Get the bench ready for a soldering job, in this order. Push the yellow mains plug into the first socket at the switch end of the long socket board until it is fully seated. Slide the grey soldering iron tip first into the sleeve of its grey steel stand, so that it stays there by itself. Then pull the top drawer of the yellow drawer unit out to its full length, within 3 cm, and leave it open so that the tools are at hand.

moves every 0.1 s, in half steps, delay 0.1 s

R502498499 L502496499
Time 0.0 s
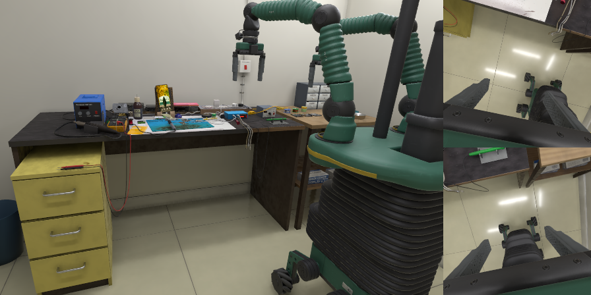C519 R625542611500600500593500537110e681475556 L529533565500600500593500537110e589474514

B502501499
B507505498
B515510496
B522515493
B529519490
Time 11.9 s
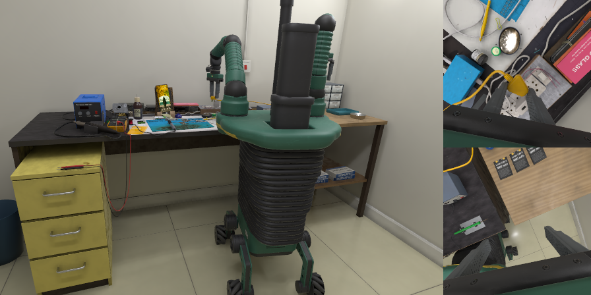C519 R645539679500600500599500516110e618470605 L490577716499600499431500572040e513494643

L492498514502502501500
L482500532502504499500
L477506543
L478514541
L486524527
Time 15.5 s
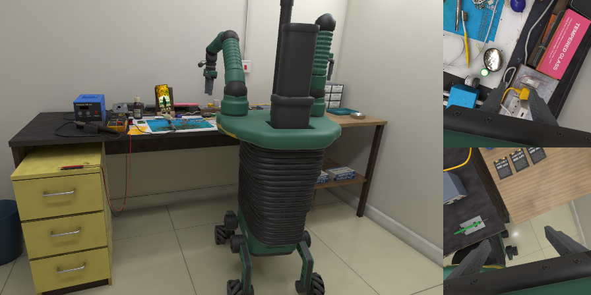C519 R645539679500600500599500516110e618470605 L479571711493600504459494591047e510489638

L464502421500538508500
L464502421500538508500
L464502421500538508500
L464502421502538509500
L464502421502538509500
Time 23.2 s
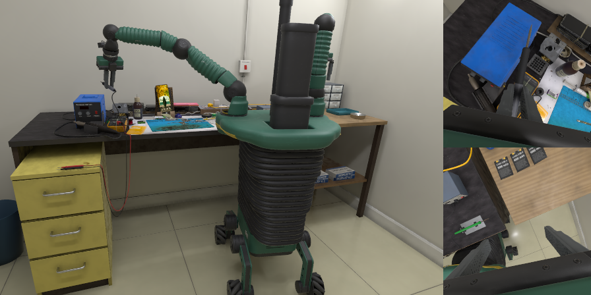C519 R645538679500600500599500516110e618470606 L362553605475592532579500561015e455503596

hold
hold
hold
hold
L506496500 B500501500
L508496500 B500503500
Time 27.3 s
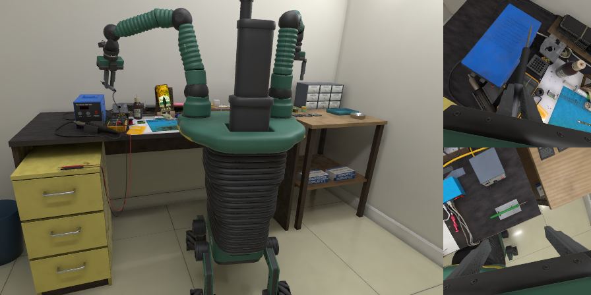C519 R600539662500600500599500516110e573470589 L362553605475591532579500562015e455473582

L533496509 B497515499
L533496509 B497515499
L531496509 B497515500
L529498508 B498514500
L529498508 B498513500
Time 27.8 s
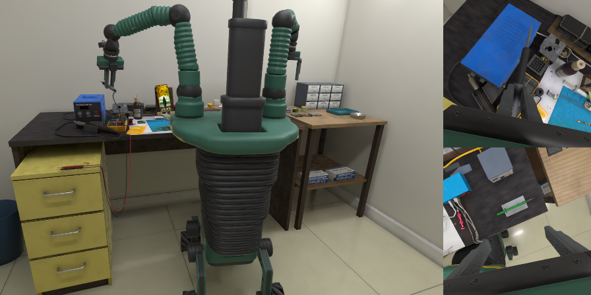C519 R592539659500600500599500516110e565470586 L362552605475591532579500562015e454471573

L528496510 B497513500
L529496508 B497513500
L526496505 B498512500
L521498506 B498511500
L521496506 B498510500
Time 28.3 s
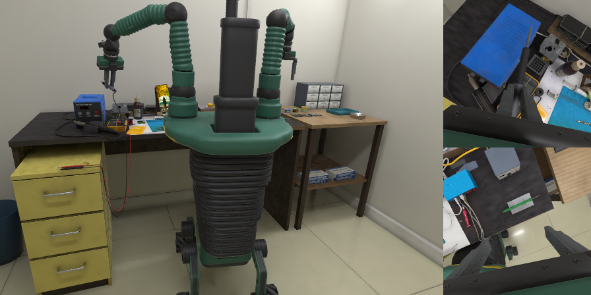C519 R585538657500600500599500516110e558470584 L362553605475591532579500562015e452471564

L521496506 B498509500
L520496504 B499509500
L520496504 B499508500
L515498504 B499507500
L513496504 B498506500
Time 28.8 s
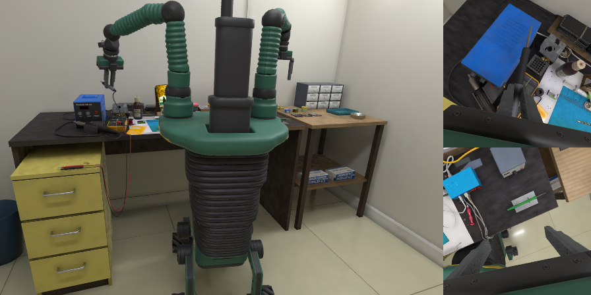C519 R581539655500600500599500516110e554470582 L362553605475591532579500561015e450471558

L513496504 B499506500
L512496501 B499505500
L510496503e501502488 B499504500
Le499502489 B499503500
L506496500
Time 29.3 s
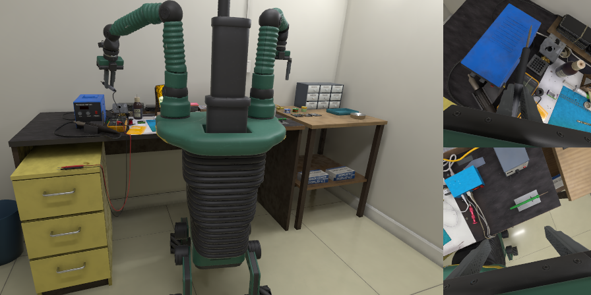C519 R578539654500600500599500516110e551470581 L362553605475592532579500561015e449471554

hold
hold
hold
hold
hold
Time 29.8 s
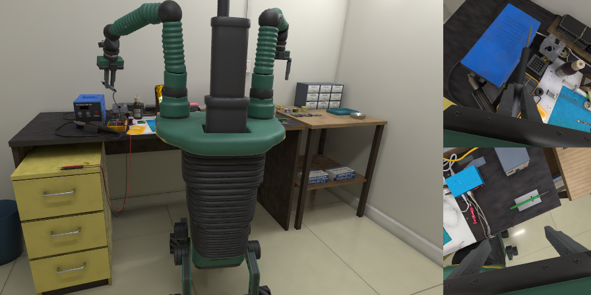C519 R578539654500600500599500516110e550470581 L362552605475592532579500561015e449471553

L502502507493504496500
L501506517484510491500
L501512525474514488500
L500514529470518487500
L500512529471518485500
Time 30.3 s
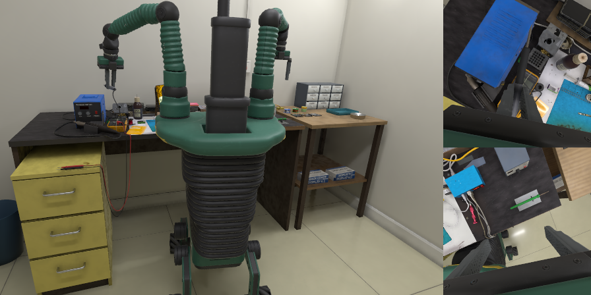C519 R578539654500600500599500516110e551470581 L362554609483596521583503555015e444471562

L502512528471518485500
L501512527469518485500
L501512527469518485500
L500510529471518485500
L501510527470518487500
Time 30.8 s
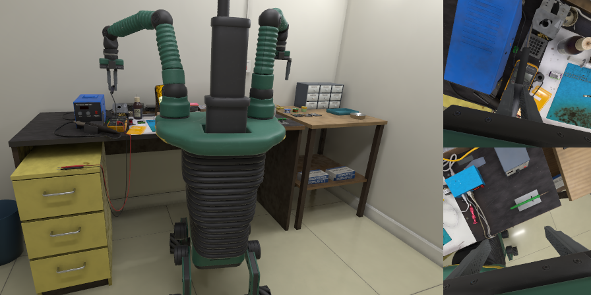C519 R577539654500600500599500516110e550470581 L362558617498600495592504540015e434476585

L499510525470516487500
L499510527471516485500
L498514530475514487500
L497518532482512491500
L493526538491506495500
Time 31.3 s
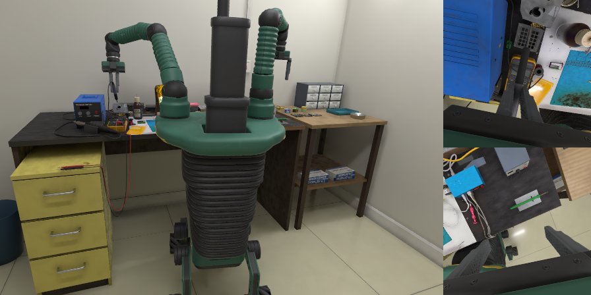C519 R577539654500600500599500516110e551470581 L362562625508595470597500526015e424488604

L492532541496502499500
L492532543
L491530539
L492526535
L493524531
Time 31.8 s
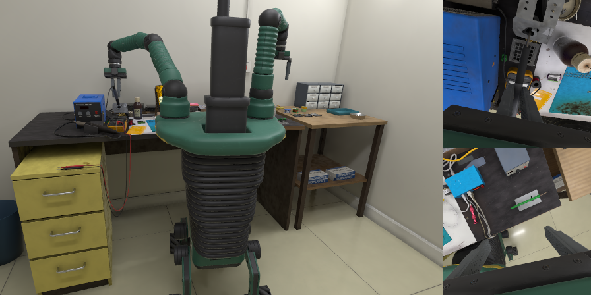C519 R577539654500600500599500516110e551470580 L359570636509594466597500524015e418498613

L496514520
hold
hold
hold
hold
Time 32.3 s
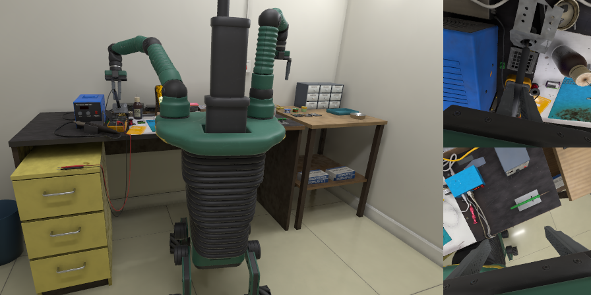C519 R577539654500600500599500516110e550470580 L358573639508594467597500524015e416503615

hold
hold
L501494496
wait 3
L501502504
L501506511
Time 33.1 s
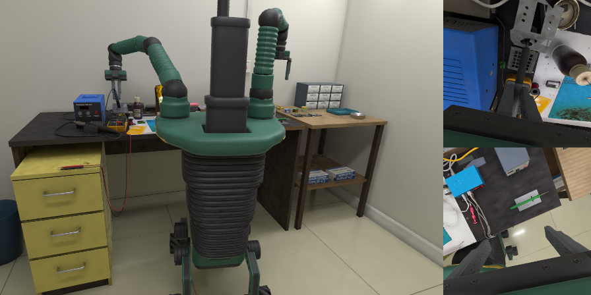C519 R577539654500600500599500516110e550470580 L358573639508594467597500524015e416502615

L501506513502500501500
L500504508
L498504506
L499502504
L500504506
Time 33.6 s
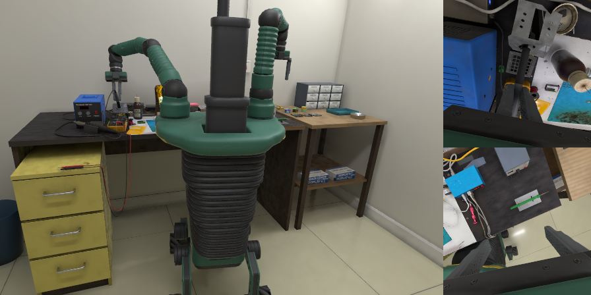C519 R577539654500600500599500516110e550470580 L358575641508594467597500524015e414505616

L500506508
hold
hold
hold
hold
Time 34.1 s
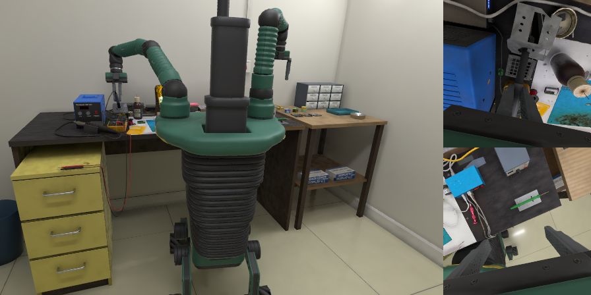C519 R577539654500600500599500516110e550470581 L358576643508594468597500524015e414506617

hold
L499500504
L497506510498502499500
L499508512
L499508512
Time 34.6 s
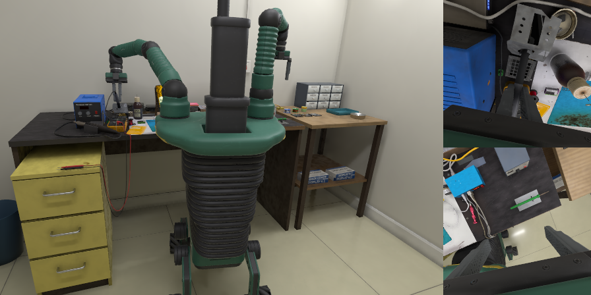C519 R577539654500600500599500516110e550470580 L357577644508594467597500523015e413508618

L499508512
L499508512
hold
L501502502
hold
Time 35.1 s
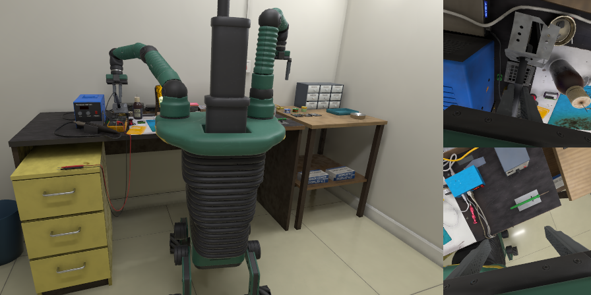C519 R578539654500600500599500516110e550470580 L357579647508594467597500523015e411512619

hold
L502500501500500500517
L501494498
L502464492
L506432485502498501500
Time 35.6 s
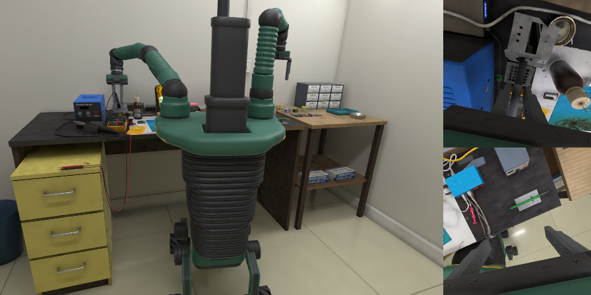C519 R577539654500600500599500516110e550471581 L357579647508594467597500523032e411512619

L516422480506494502500
L526430476509488505500
L531450480515480506500
L530466482521472508500
L532478482523470509500
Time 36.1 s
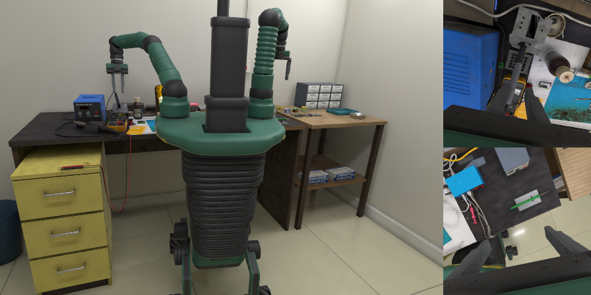C519 R577539654500600500599500516110e550470580 L361564643508596474595501531032e417498613

L535480481524468509500
L535480481524468509500e557442446
L535480481523470509500e554448443
L534480483523470509500
L533480480522470510500
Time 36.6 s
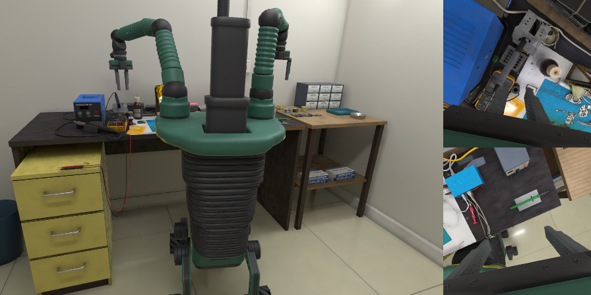C519 R578539654500600500599500516110e550471581 L369559639504600497583499556032e432482598

L533480478523470509500
L533480480523470509500
L531480480523470509500
L531480480523470509500
L526482482519476507500
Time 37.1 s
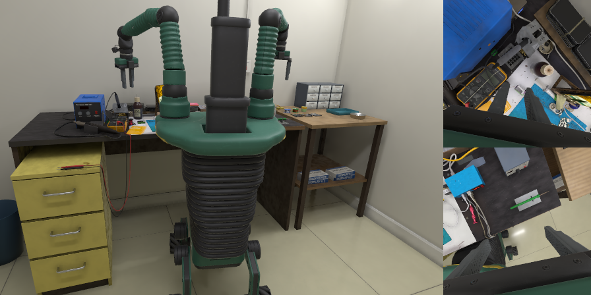C519 R578539654500600500599500516110e550470581 L377555634493598517565491576032e442472575

L518486487515482506500
L510492493508490502500
hold
hold
hold
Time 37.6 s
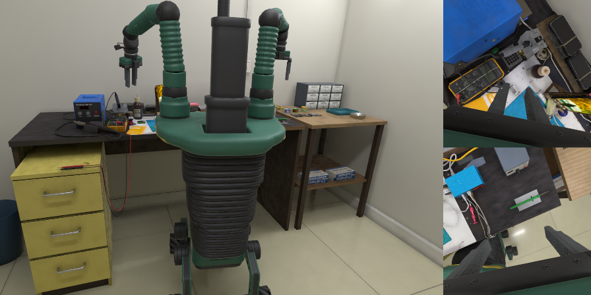C519 R578539654500600500599500516110e550470581 L381553631486595526554485583032e445471560

hold
hold
hold
B500501505
B500502515
B499503525
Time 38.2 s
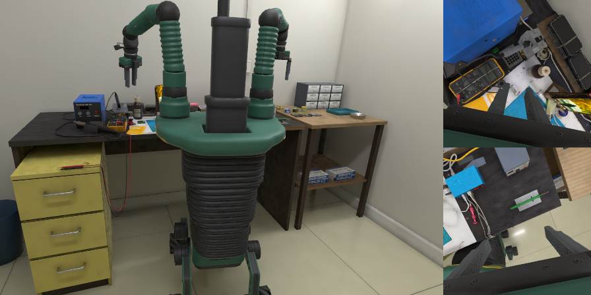C519 R577539654500600500599500517110e550470581 L381553631486596526553485583032e445471560

B499503535
B499504545
B499506553
B498507561
B498507567
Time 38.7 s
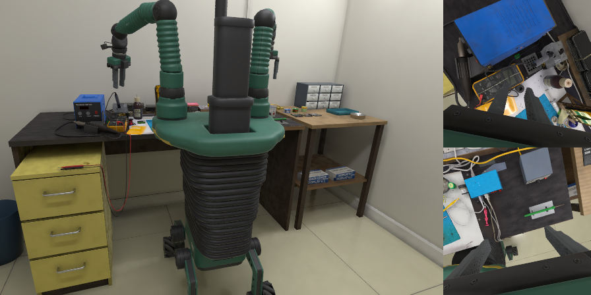C519 R560539663500600500595500531110e544470587 L369553612482596524541485590032e443471551

B498507572
B498508576
B498508579
B498508580
B498509579
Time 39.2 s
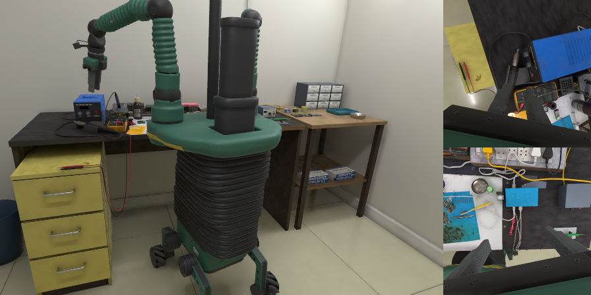C519 R525539673500600500583500555110e530470595 L355553571477596518515485598032e443471533

B498509577
B498508574
B498507569
B498506562
B498506555
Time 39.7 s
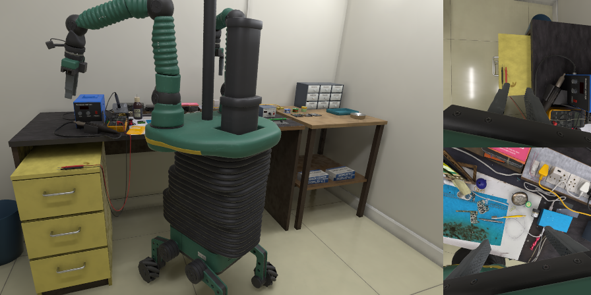C519 R486539672501600500564500577110e514470600 L352553527473596511487485598032e447471515

B499505547
B499504538
B499503528
B500502517
B500500507
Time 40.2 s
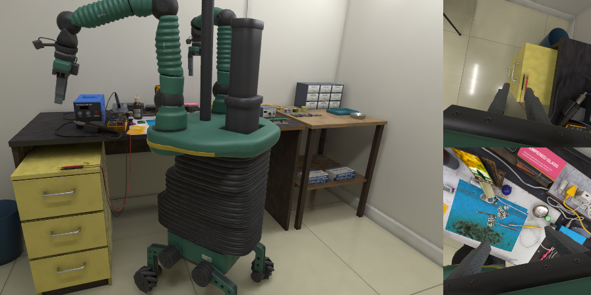C519 R465539667501600500551500586110e504470600 L357553502471596506471485594032e453471506

hold
hold
hold
hold
hold
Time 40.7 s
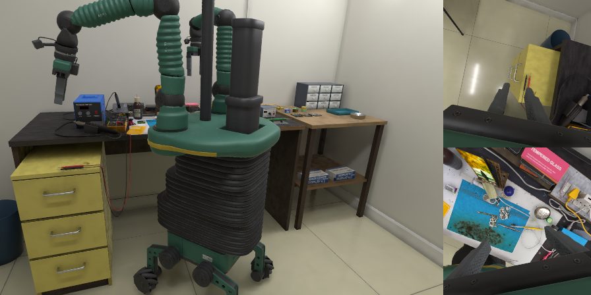C519 R464539667500600500550500587110e504470600 L358553500471596506470485594032e453471505

L500526500501502504500
L498558501504502507500
L495584503505502510500
L493598504507504512500
L495604505506504514500
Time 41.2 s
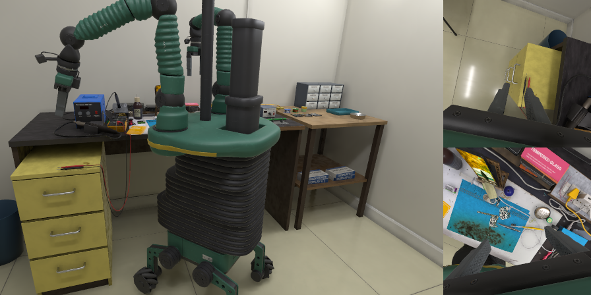C519 R464539667500600500550500587110e504470600 L356566501467594509472481594032e451471506

L495604503506504516500
L496600501506504516500
L494598498504504514500
L494596500504502514500
L496594501506502514500
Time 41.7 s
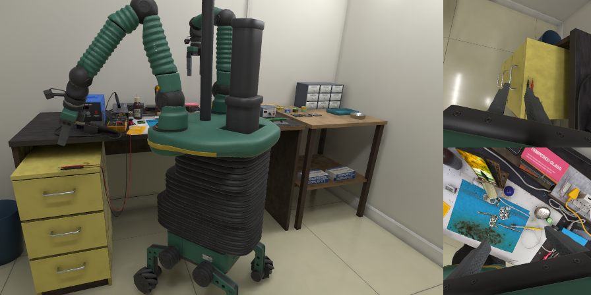C519 R464539667500600500550500587110e504470600 L354593502457589515479473594032e433473514

L496596501506504514500
L494600500506504514500
L491602502506504516500
L489602501506502516500
L482600505504502514500
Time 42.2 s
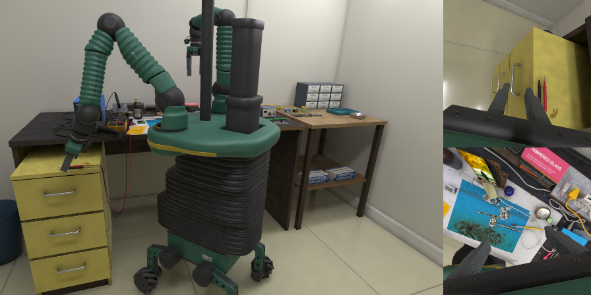C519 R464539667500600500550500587110e504470600 L353620503448582522485466593032e405488514

L470598512503502511500
L458592517
L448584521501500504497
L452568522
L463550519
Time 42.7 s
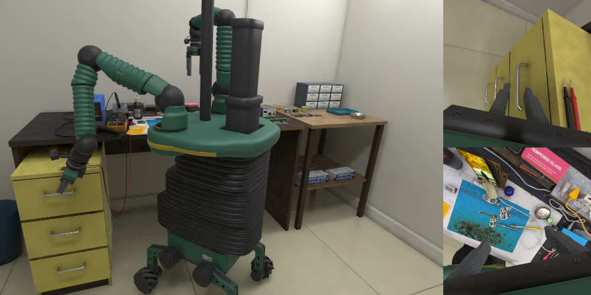C519 R464539667500600500550500587110e504470600 L343644507443579524488463592029e384515516

L473534515
L478526510e491526504
L484518506e494516500
L491508504e496510499
L498500501
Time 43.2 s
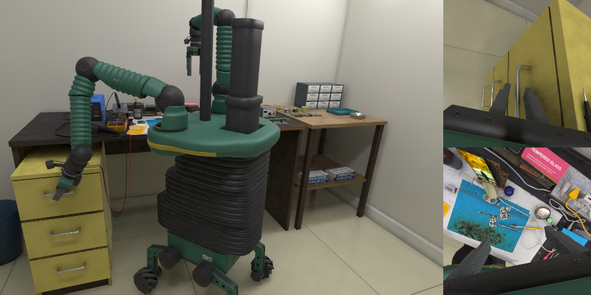C519 R464539667500600500550500587110e504470600 L336653509443578524488463592029e380525518

hold
hold
L502498501500500500471
hold
hold
L501496498
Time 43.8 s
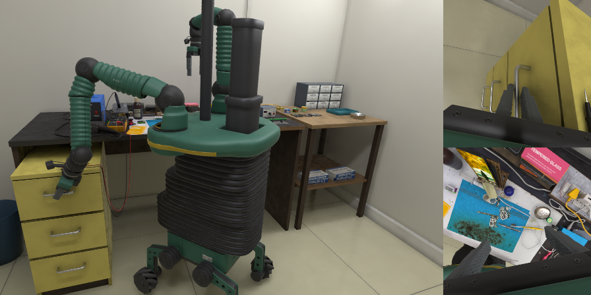C519 R464539667500600500550500587110e504470600 L336653510443578524488463592016e380526518

hold
hold
L511496470
L522496438
L533496407
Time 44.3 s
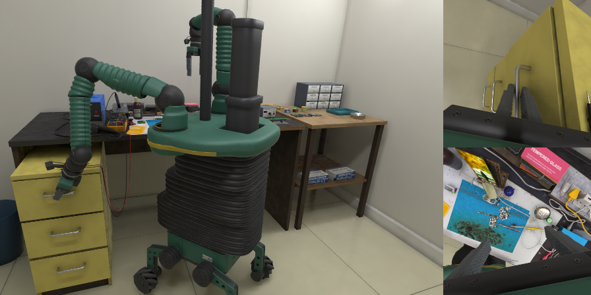C519 R464539667500600500550500587110e504470600 L337653507443579524487463592015e380525517

L537496398
L540496391
L538496388
L538496388
L538496388
